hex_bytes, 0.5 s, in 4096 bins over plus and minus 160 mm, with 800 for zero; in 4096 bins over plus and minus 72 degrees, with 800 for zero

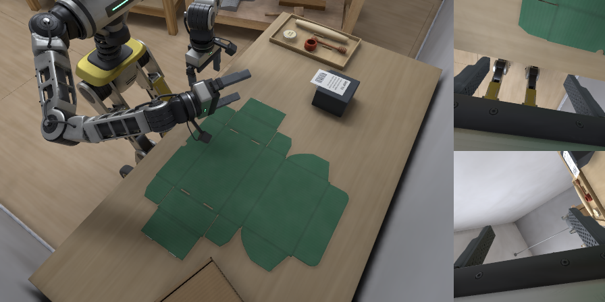R 31 539 537, 88 1 47, -17 94 30, 110. L -67 662 698, 0 100 0, -55 0 -84, 110. Base. Camera 1696, 0 84 54, 100 0 0

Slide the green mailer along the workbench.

9CBA6D9AE51B85F4C7000800800800800800800000800800800
